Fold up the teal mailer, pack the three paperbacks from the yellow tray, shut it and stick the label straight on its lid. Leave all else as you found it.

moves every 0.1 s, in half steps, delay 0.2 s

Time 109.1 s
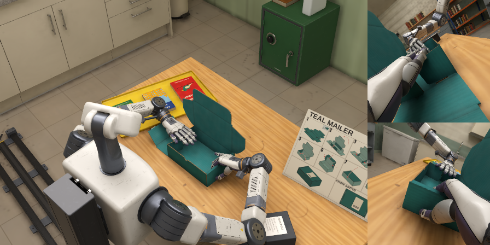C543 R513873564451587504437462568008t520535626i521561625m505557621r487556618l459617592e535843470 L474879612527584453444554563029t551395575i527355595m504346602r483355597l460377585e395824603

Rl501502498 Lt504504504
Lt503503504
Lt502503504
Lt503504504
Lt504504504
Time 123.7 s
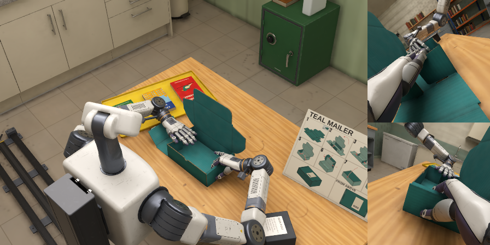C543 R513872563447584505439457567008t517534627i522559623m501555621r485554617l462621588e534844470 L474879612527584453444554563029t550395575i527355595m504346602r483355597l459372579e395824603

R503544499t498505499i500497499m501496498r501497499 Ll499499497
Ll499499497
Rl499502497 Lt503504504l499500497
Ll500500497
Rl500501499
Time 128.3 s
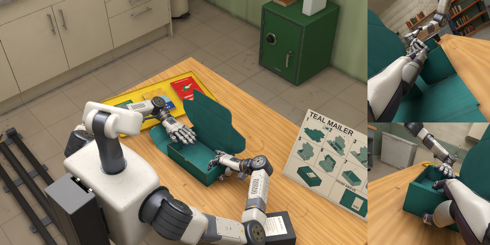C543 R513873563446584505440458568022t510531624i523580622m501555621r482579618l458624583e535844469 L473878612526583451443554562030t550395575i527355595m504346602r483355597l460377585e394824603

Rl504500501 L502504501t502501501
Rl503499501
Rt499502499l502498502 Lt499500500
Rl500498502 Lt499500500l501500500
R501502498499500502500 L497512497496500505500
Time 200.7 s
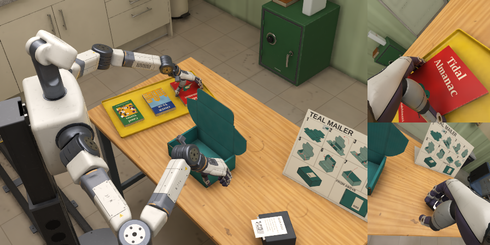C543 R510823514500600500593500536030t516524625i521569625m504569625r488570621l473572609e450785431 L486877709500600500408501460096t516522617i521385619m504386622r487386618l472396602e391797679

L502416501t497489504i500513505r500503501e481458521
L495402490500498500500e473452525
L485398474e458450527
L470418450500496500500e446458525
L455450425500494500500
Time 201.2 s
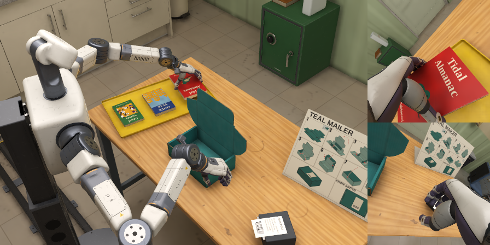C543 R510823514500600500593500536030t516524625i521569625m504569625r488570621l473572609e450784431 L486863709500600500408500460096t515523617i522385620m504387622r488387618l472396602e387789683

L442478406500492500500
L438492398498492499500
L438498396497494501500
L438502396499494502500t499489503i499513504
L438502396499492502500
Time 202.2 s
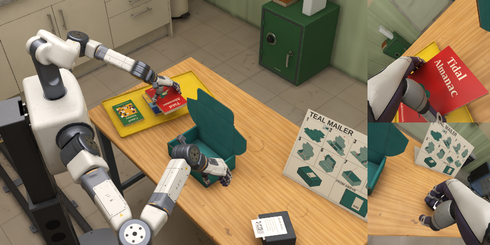C543 R510823514500600500593500536030t516524625i521569625m504569625r488570621l473572609e450784431 L459852665500600500414500449096t516522618i521385619m504387622r487387618l472396602e364783688

L488502387499494502500
L519502388499494502500e599550473
L547500393499494502500
L567498402499494502500t496490503r500502501
L574500406499496502500
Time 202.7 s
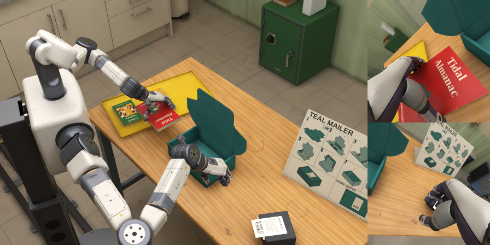C543 R510823514500600500593500536030t516524625i521569625m504569625r488570621l473572609e450785431 L454852635501600500418501443096t516523618i521386620m504387622r488387618l472396602e382795682

L577498409500496500500
L575498410500496500500t497491503m501507502r500504501e605528426
L575498408500496500500e603518419
L577500409500496500500e594514416
L578500412500496500500e585512412
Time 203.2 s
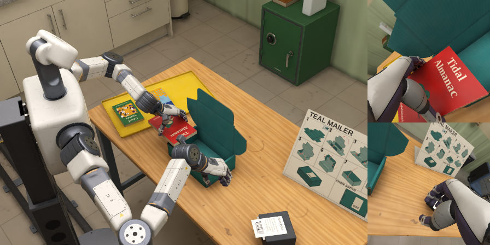C543 R510823514500600500593500536030t516524625i521569625m504569625r488570621l473572609e450785431 L471852614500600500420500440096t514523618i521386620m504387622r488387618l472396602e405803669

L579502418e574508412
L575506429501498498500e561502419
L568506446e547498433
L556508461e534498446
L539506477e521498467
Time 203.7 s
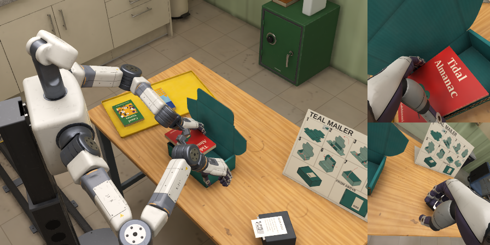C543 R510823514500600500593500536030t516524625i521569625m504569625r488570621l473572609e450785431 L492853592499600500422500437096t514523617i521386620m504387622r488387618l472396602e427805644

Lt498491502m500507501
hold
hold
hold
L503512503
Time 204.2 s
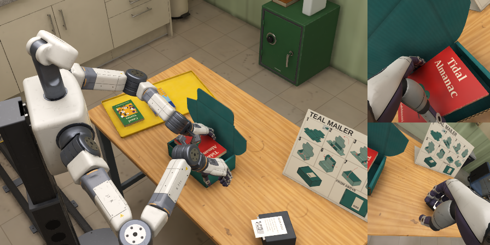C543 R510823514500600500593500536030t516524625i521569625m504569625r488570621l473572609e450785431 L499854588500600500422500437096t515522617i521386619m504387622r488387618l472396602e430805640

L506528506
L506548508
L503558505
L500564500
L498566499e492522487
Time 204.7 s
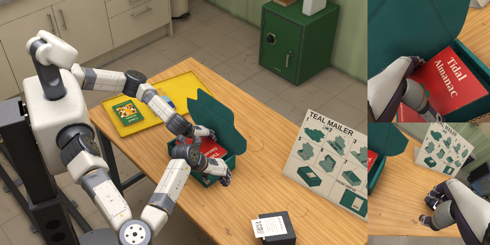C543 R510823514500600500593500536030t516524625i521569625m504569625r488570621l473572609e450785431 L500861589500600500422500437096t515522617i521386619m504387622r487387618l472396602e428809639

L500558500e493516487
L500550500e493514489
L500536500t498493502i500514505
L497528501
L500514500
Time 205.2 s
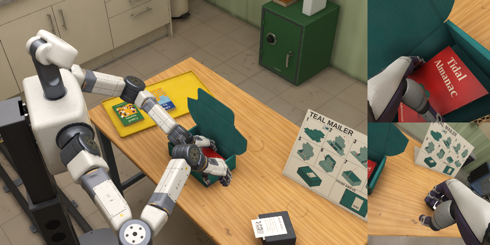C543 R510823514500600500593500536030t516524625i521569625m504569625r488570621l473572609e450784431 L500875589500600500422500437096t515522617i521386619m504387622r487387618l472396602e427813636

hold
hold
hold
L502500501500500500500
hold
Lr501505502
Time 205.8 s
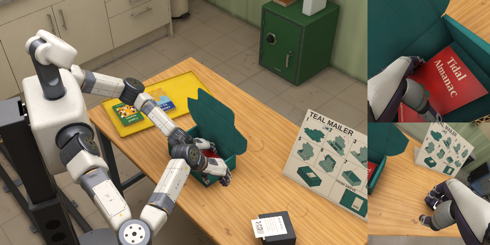C543 R509823514500600500593500536030t516524625i521569625m504569625r488570621l473572609e450784431 L500878589501600500422501437096t515522617i521386619m504387622r487387618l472396602e426814635

hold
hold
L500498500
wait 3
L500500500t497494502i499511504m500506501
Lt498498501i500504502m500502501r500502501
Lt499501500i500499500m500499500r500499499l500499499
Lt503503499i500497498m500497498r500497498l500497498
Lt505503498m500497497r500497498l500496498
Lt500502498
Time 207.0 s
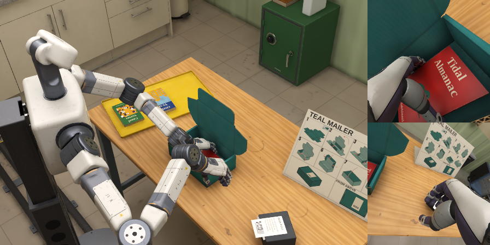C543 R510823514500600500593500536030t516524625i521569625m504569625r488570621l473572609e450784431 L500877589500600500422500437096t515524617i521384619m504386622r488386618l472396602e426814635

Lt500502498i500499499m500497498
Lt497502498m500496498l500499499
L500498500
L498486499500500500500t497503498m500495498
L496468499l499497498
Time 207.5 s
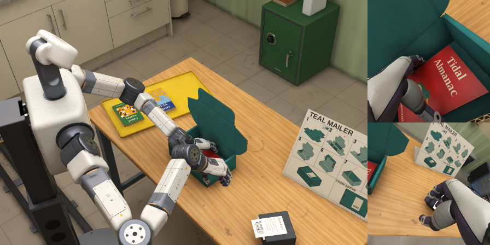C543 R510823514500600500593500536030t516524625i521569625m504569625r488570621l473572609e450784431 L500878589500600500422500437096t517525616i521382617m504385620r488384616l472393601e426814635

L496440499t499505497
L496420499t500505497m500496498
L489404501t501505497e514462523
L481398507t501503499i500501500m500497498r500498498l500492494e511458531
L454424527t501499500i500503501m500500499
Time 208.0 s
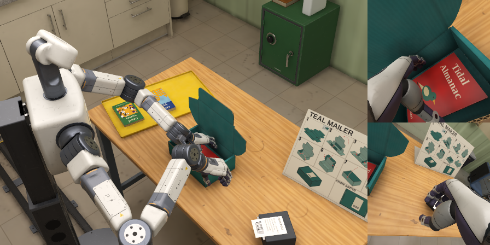C543 R510823514500600500593500536030t516524625i521569625m504569625r488570621l473572609e450784431 L499867589501600500422500437096t514525615i521382617m504384620r488383616l472392600e427811638

L427462550t501492504i499506502m500504501
L412490571499502502500t501486506i499508503m500505502
L415498582t500501500i500498499m500499500e428494588
L418502587501504503500i500495498e421486590
L422502586501504503500t500507497e416482587
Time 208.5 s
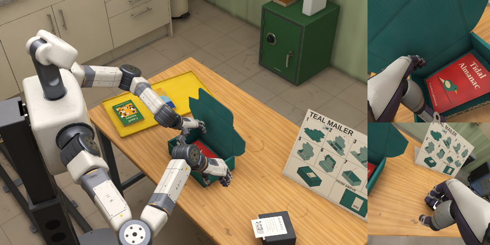C543 R510823514500600500593500536030t516524625i521569625m504569625r488570621l473572609e450784431 L487852597501600500422501438096t515520618i521388619m504385619r488382614l472385595e421806652

L423502589499506502500e407478582
L425500590i500499500
L427502592499504502500
L432504594500506500500
L445504600500508500500e388450555
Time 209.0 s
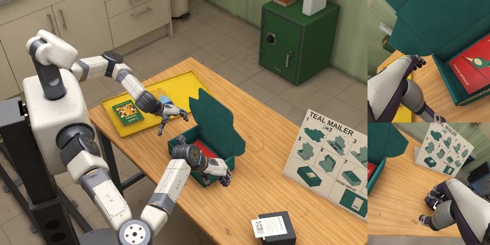C543 R510823514500600500593500536030t516524625i521569625m504569625r488570621l473572609e450784431 L465852621500600500419500441096t515524616i521382617m504382618r488382614l472385595e393800676

L454506605502508501500e391444545
L467508609499506502500e399446533
L477512612499508502500e409448523
L485512615500508500500e422452515
L488512616501508498500
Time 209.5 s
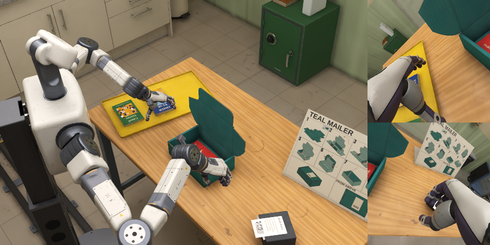C543 R510823514500600500593500536030t516524625i521569625m504569625r488570621l473572609e450784431 L454853644500600500416500445096t515524616i521382617m504382618r488382614l472385595e372790686

L488512616500508500500
L489512614500510500500
L489510608500508500500
L491510596501508498500
L492508577501506498500
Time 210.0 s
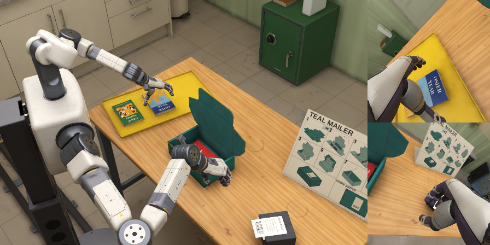C543 R510823514500600500593500536030t516524625i521569625m504569625r488570621l473572609e450784431 L450856676499600500412499453096t515524616i521382617m504382618r488382614l472385594e353779688

L493506561
L495502536500502500500
hold
hold
hold
